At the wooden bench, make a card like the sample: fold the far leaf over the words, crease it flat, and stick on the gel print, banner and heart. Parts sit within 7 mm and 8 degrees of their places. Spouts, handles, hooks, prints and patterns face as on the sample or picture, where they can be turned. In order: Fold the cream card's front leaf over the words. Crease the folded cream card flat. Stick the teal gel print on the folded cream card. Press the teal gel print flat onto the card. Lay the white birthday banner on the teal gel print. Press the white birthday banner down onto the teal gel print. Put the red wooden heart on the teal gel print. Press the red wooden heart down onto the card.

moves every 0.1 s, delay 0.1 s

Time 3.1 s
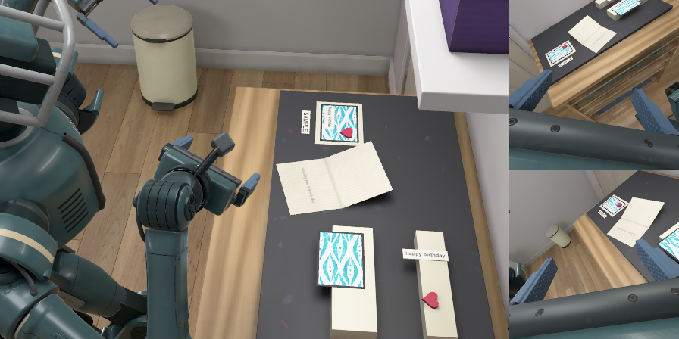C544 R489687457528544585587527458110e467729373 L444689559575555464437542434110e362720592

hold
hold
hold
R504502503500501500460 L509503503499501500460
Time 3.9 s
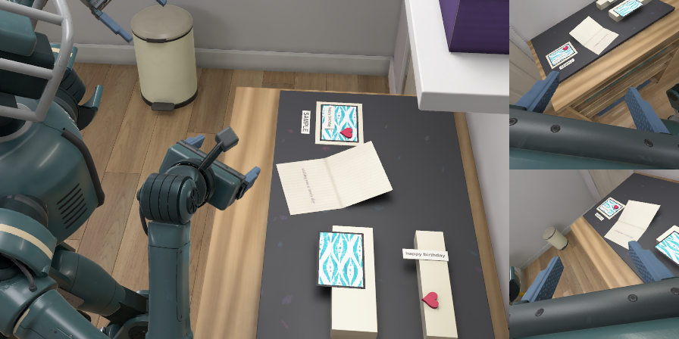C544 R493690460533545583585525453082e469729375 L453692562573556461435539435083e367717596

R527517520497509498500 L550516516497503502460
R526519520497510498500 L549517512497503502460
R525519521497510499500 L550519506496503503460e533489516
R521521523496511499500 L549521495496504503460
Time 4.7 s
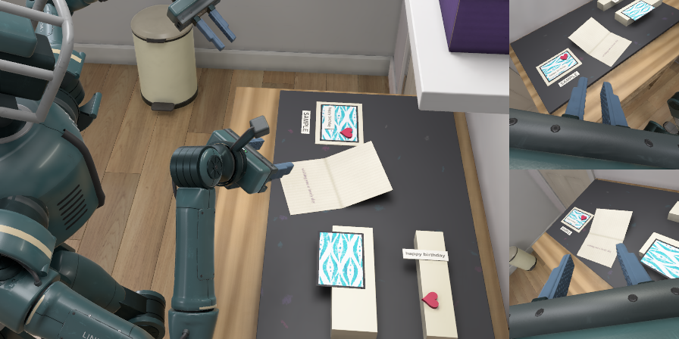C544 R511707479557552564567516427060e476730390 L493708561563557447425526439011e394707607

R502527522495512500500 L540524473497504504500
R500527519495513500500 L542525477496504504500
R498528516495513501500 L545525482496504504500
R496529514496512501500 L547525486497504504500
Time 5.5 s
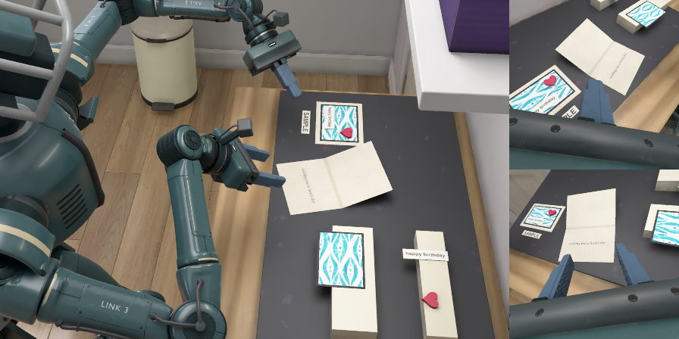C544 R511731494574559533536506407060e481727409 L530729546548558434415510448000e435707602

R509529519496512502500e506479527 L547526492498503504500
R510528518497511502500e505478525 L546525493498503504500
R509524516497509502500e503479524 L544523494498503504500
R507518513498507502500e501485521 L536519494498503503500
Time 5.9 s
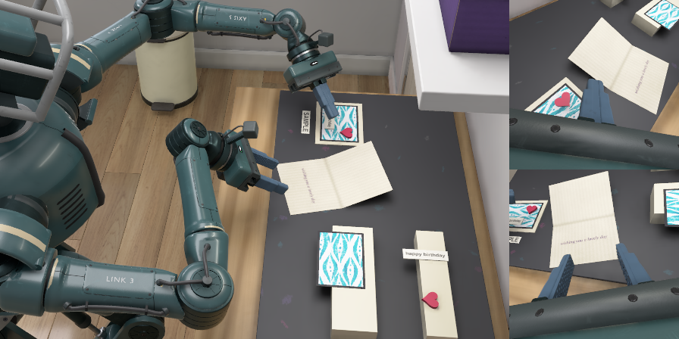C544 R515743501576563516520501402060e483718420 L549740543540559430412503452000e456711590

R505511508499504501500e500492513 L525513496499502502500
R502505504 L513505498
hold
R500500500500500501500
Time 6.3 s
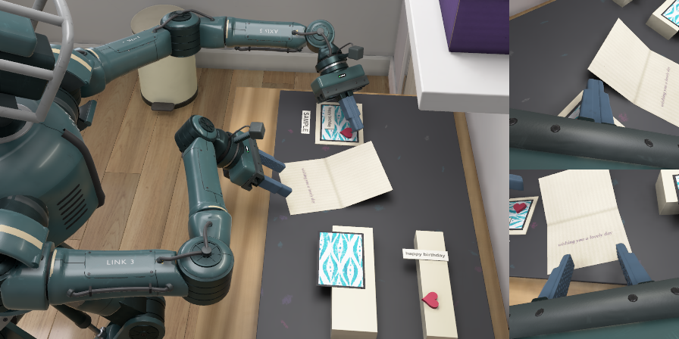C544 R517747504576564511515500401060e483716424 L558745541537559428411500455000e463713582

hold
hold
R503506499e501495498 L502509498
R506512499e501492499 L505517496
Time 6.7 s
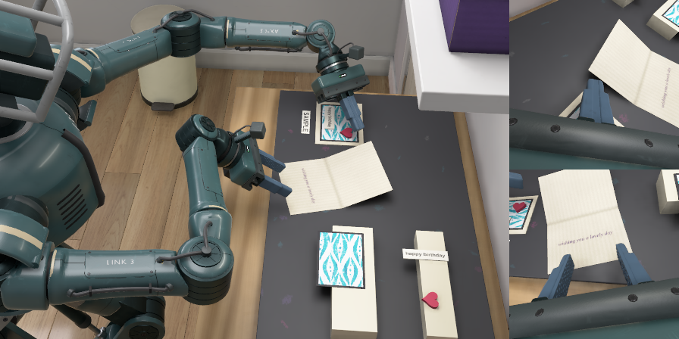C544 R517747504576565511515500401060e483716423 L558744541537559428411500454000e463713582

R508516498500501500500e500498500 L507521492500499500500
R506516499e499505500 L507516490
R503515499e499508500 L504510486
R502510500e500503498 L503502485
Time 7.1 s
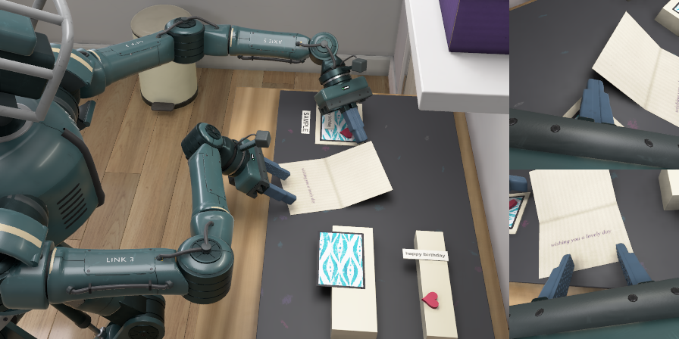C544 R520754504576564510514500401060e483716423 L561752538538559428411500454000e466716579

R500505500e500502500 L500496484
L497491485
L491485488
L485481491
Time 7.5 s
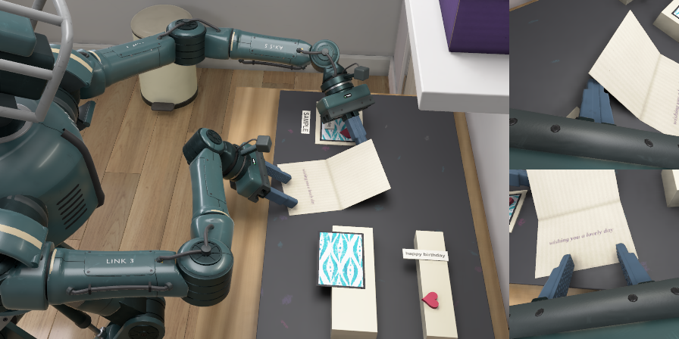C544 R520754504576564511514501401060e483717423 L560750531538559428411500453000e465714580

L479481494
L474482494
L469486494
L468489494
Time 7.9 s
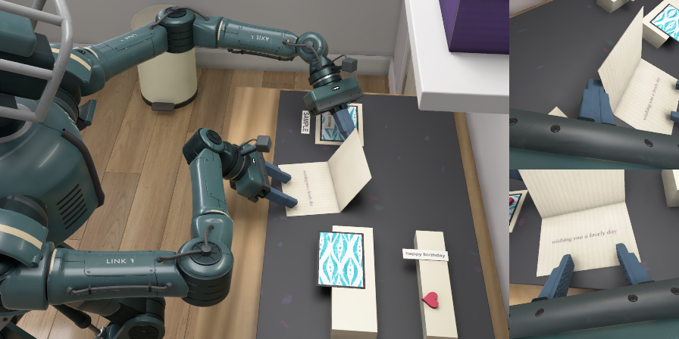C544 R520755504576564511514501401060e483717423 L550742529538559429412500453000e457711589

L466494493
L465499492
L468505491
L472510490
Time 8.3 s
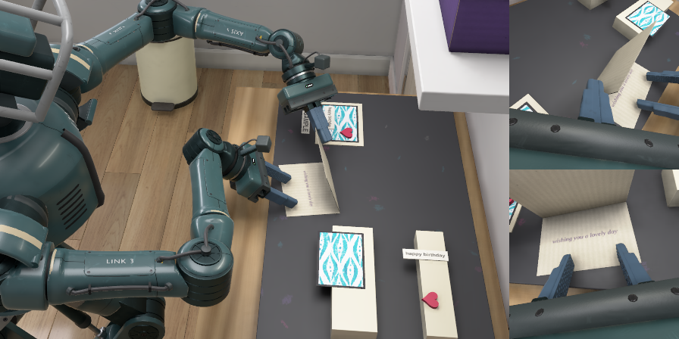C544 R520755504576564511514501401060e483717423 L536740526538559429412501453000e447710596

L479515491e486500508
R498503498 L485517493e492502504
R489498495 L492516495e496503502
R480492490 L496515497e498503501
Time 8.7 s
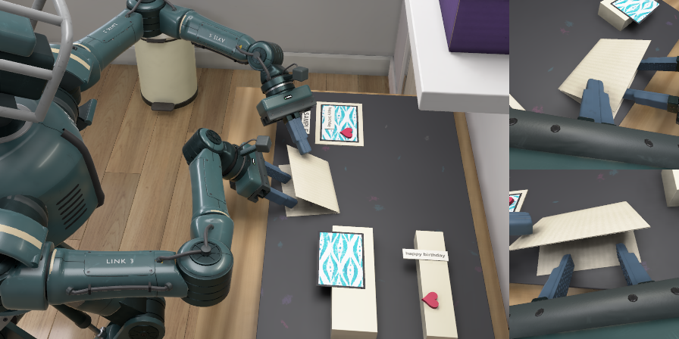C544 R520754504576564511514500401060e483716422 L528746522538559429412500453000e443710598

R473489487e502492491 L499512499
R473489486e502484492 L501512500
R483494491e502484494 L505513502
R494498496 L510514503
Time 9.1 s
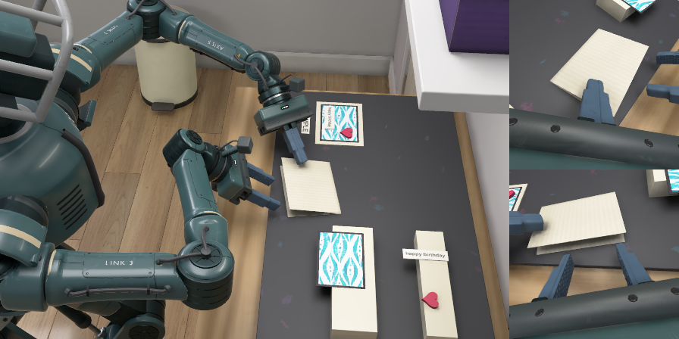C544 R509751498576564511514500401060e483711419 L528751522538559429411500453000e443712598

L515514504
L518512505
L517516506500500501500
L515520506
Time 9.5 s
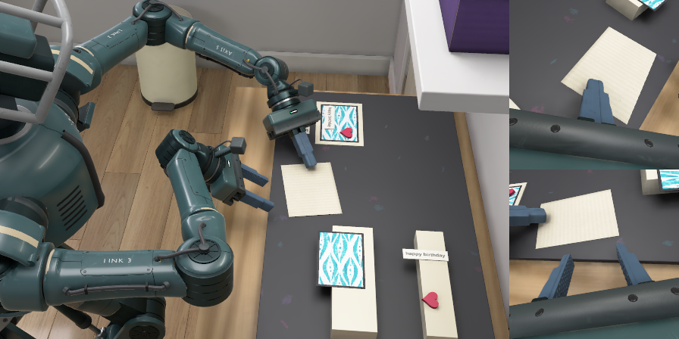C544 R508750498576564511514500401060e483711419 L535754523539557428412501453000e447715595

L508520504
hold
hold
hold
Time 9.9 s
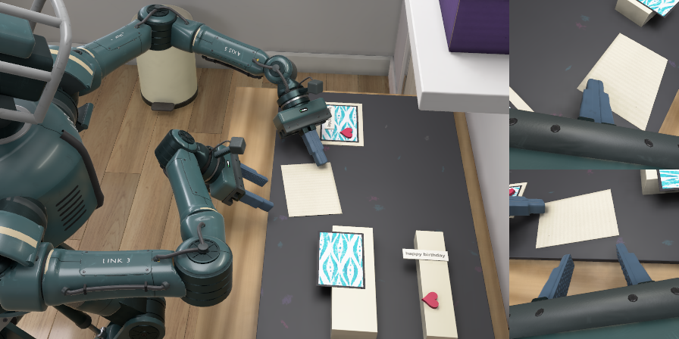C544 R508750498576564511514500401060e483711419 L538754524540555427412501453000e449716594

hold
hold
R502501501
R503502501
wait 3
R503499496496497499482 L503525499503504504500
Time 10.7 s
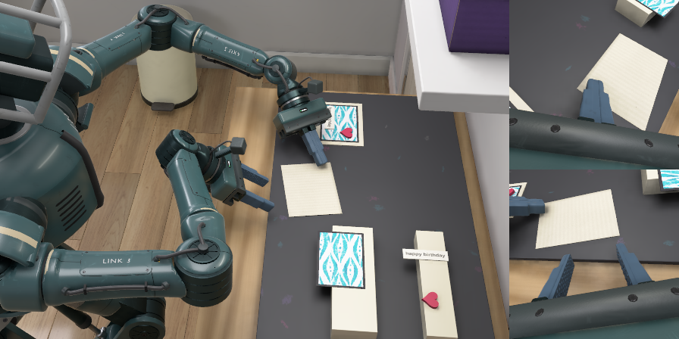C544 R509751498576564511514500401060e483711419 L538754525540555427412501453000e449716594

R505498491491494498500 L509528496503508504500
R507498488488493498500 L509530488504508504500
R507498487487492498500 L505532481505505504500e519504484
R507497487487492498500 L501532476
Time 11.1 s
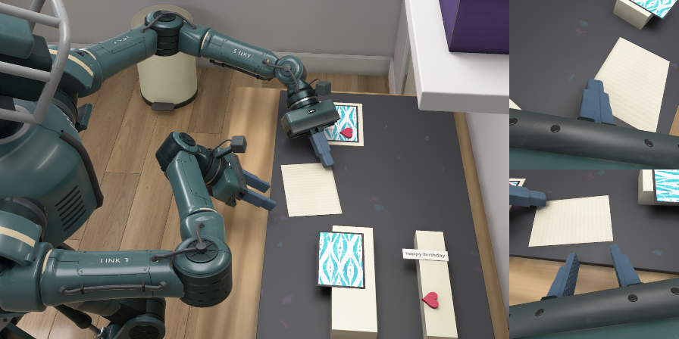C544 R510749494577563509522487403042e484707416 L542754521535554423408502460000e455718589

R508497486487492498500 L499532473
R508499487487492498500 L498532473
R508498487487492498500 L498532472
R507498487486492498500 L498532472
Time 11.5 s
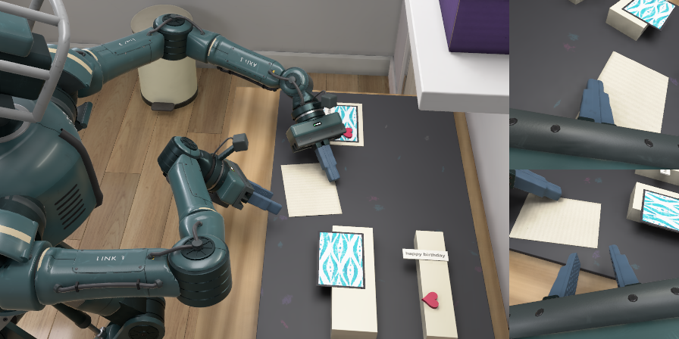C544 R512748488579561506532468411042e483701412 L544754510535554423408503460000e460717585

R508498486486492498500 L498532473
R508498486486492499500 L498531472
R508498486487493499500 L498531474
R507498487487493499500 L497531488
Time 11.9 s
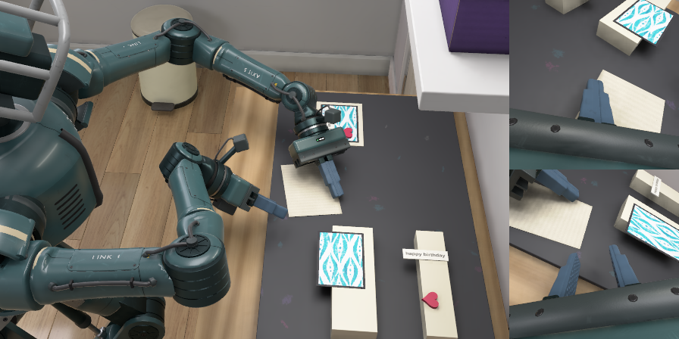C544 R514746482580560503541450423042e483696408 L545754498535554423408503460000e465717580

R507498487486492498500 L495531504
R507498487486492499500 L494531519
R508498486486493499500 L494532526
R508499486486493499500 L494532530
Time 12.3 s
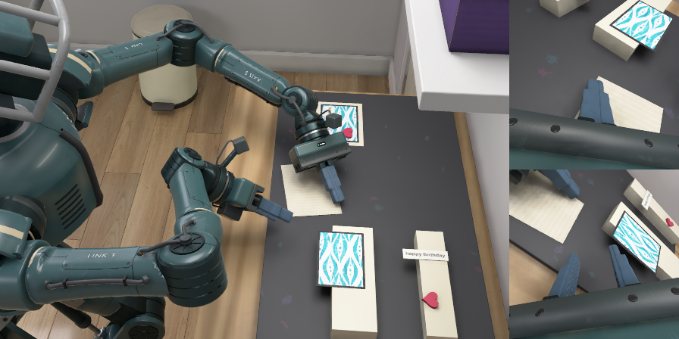C544 R516744476581558500547436439042e481691404 L544754500535554423408503460000e463717582

R507499486486493499500 L494532531
R507499485486493500500 L494532531
R508499486486493500500 L493532531
R508499486486493500500 L493532530
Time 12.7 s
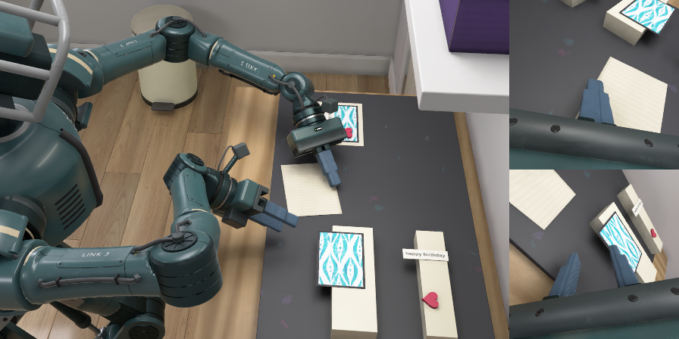C544 R518743470582557497551424459042e480686401 L544754512535554423408503460000e458718587

R507499486486493500500 L494530529505501506500e494501505
R507498486486493500500 L495523526e494497505
R508499487486493500500 L496513520
R507499487487494500500 L499498512
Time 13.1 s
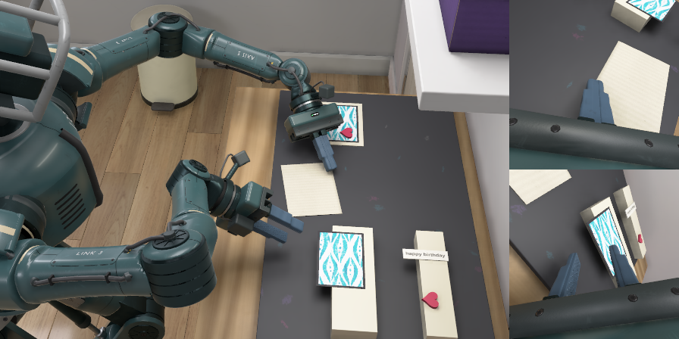C544 R520742464583555494554418481042e477682398 L542754522534555423408502461000e454717590

R505499488489495500500 L505481505505501504500
R502498493494497500500 L519468502505500502500
L530467503506500502500
L530477504505500502500
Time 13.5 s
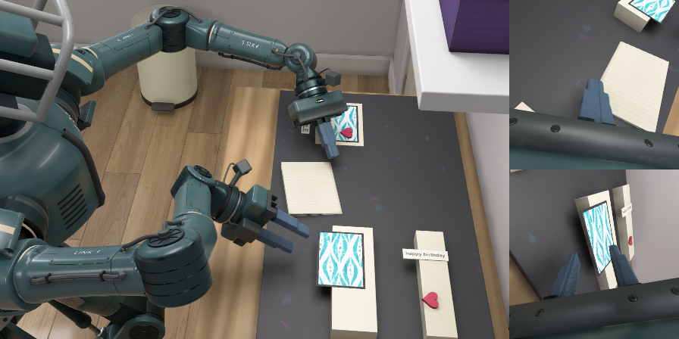C544 R522741460584554493554416495042e476680396 L547745525531561427408500461000e461711585

L522485503504500501500
R500501500 L511492502
L504497501
hold
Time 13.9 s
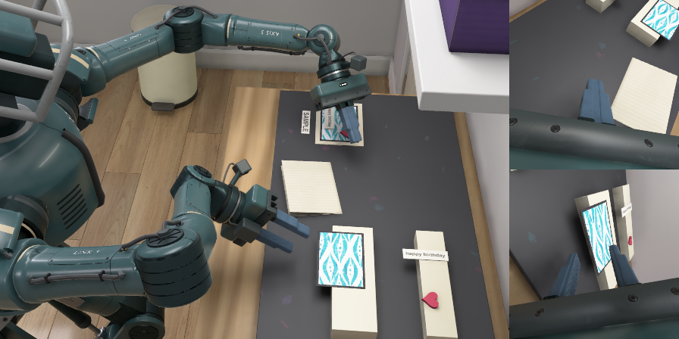C544 R522741460583555492554416495042e476680396 L555739526529564429408500462000e466708580

hold
hold
hold
R499500500 L500502500
R499500500499500500500e499496502
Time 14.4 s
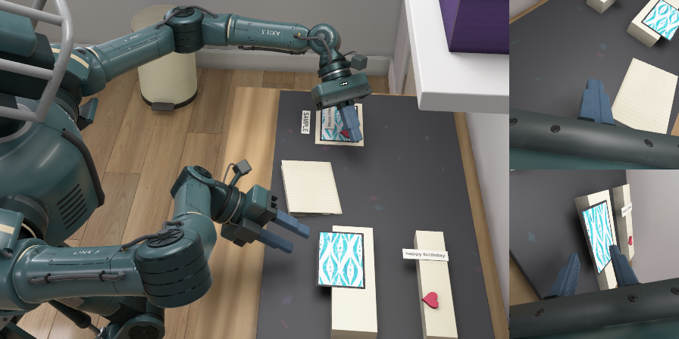C544 R522741460583555492554416495042e476680396 L555739526530564429408500462000e466708580

R499500500
hold
hold
hold
R502502493
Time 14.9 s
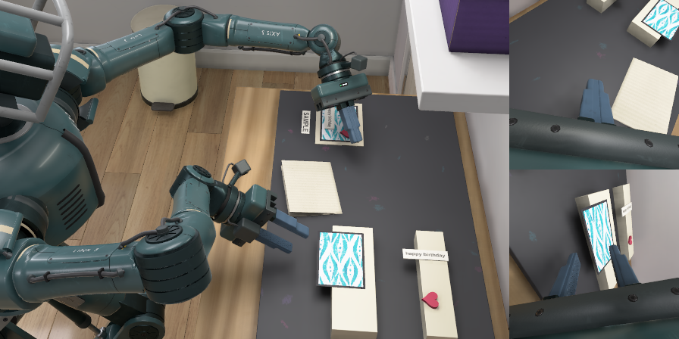C544 R521741460583555492554416495042e476679397 L555740526530564429408500462000e466709580

R505503484
R507503475
R509503470
R511506472
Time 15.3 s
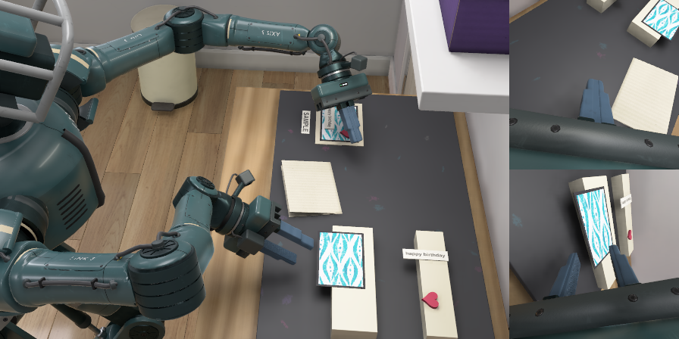C544 R524742451583555492554416495042e473680388 L555740526530564429408500462000e466709580

R514508477
R515508486
R514508494
R512508498e502502501
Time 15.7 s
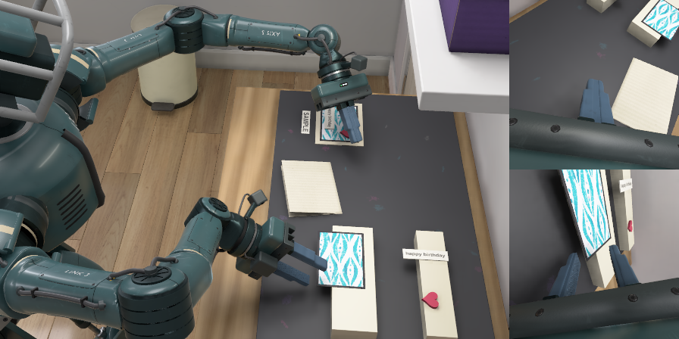C544 R530746444583555492554416495042e472683382 L555740526530564429408500462000e466709580

R510508499
R506504499
R502502500
hold
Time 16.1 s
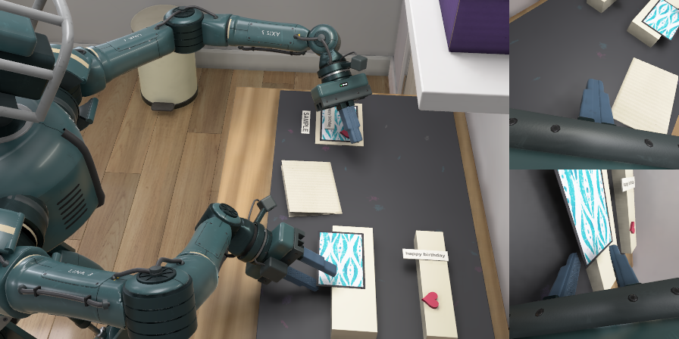C544 R533748444583555492554416495042e473683383 L555740526530564429408500462000e466708580

R500500501500500500460
R500500500500500500460
R500500500500500500460
hold
hold
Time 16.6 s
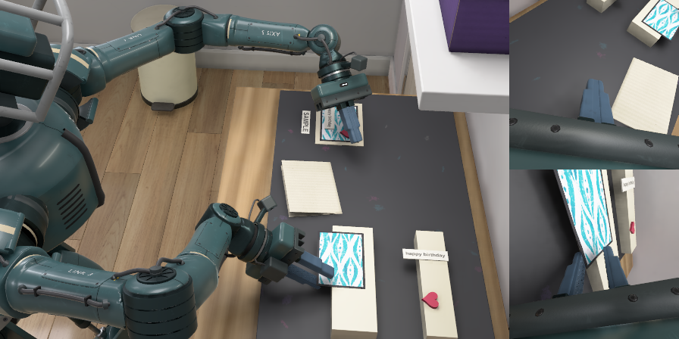C544 R533748444583555492554416495018e473683383 L555740526530564429408500462000e466708580

hold
hold
hold
hold
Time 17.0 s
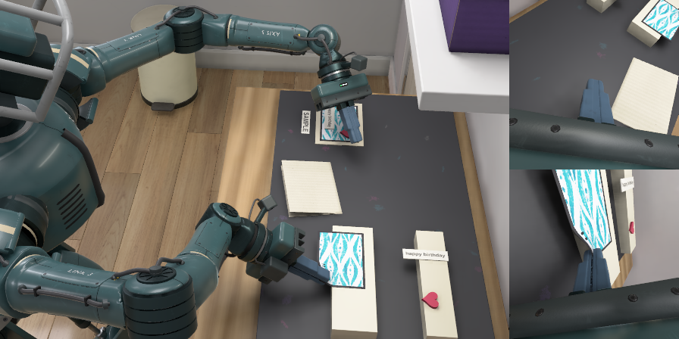C544 R533747444584554492554416495000e473683383 L555740526530564429408500462000e466708580

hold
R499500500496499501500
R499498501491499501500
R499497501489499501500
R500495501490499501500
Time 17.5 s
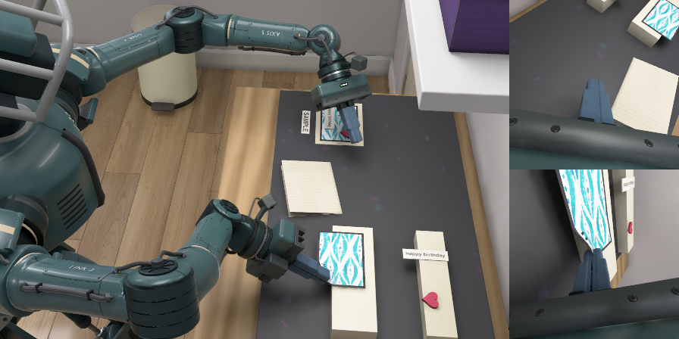C544 R533747444583554487555416503000e474682387 L555740526530564429408500462000e466708580

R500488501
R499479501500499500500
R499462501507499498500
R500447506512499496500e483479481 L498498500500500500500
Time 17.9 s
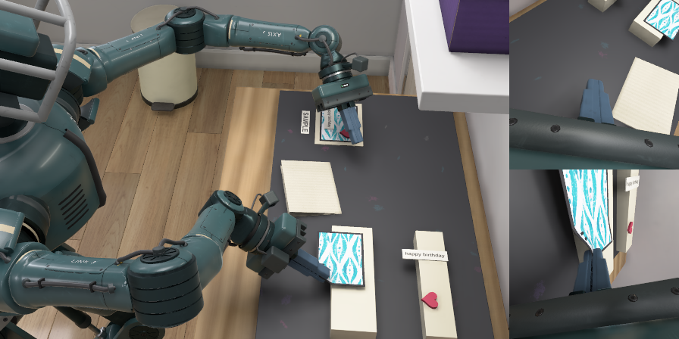C544 R533739445583555486556417504000e472677386 L555740526530564429408500462000e466708580

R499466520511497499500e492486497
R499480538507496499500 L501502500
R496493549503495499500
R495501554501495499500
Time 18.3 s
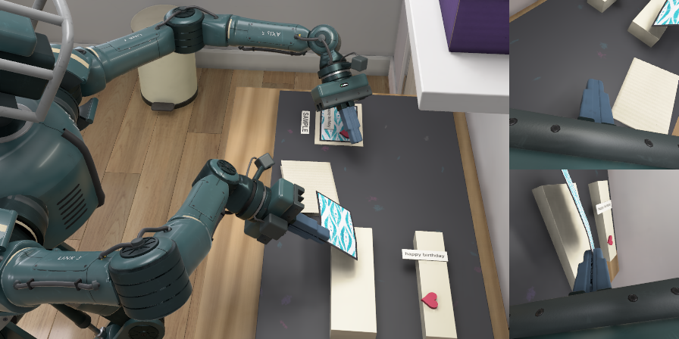C544 R531729458584555496555416498000e472673391 L555740526529564429408500462000e466708580

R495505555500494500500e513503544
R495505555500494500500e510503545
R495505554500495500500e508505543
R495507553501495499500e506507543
